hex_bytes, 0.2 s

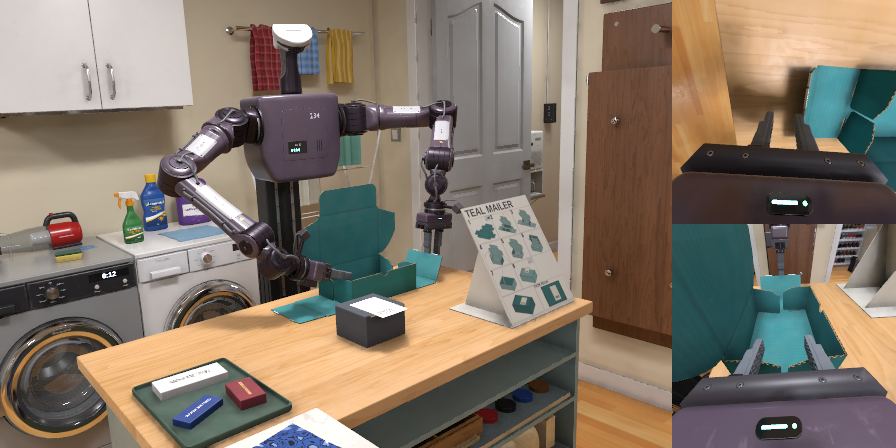R -14 438 1495, 77 33 54, 59 -5 -80, 58. L 272 444 1704, -10 99 -6, -80 -12 -58, 29. Base. Camera 1366, -1 20 98, 100 5 0

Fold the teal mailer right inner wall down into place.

7FE8007FC80080080078D7F28388AB4CC7FF7EB740800800800
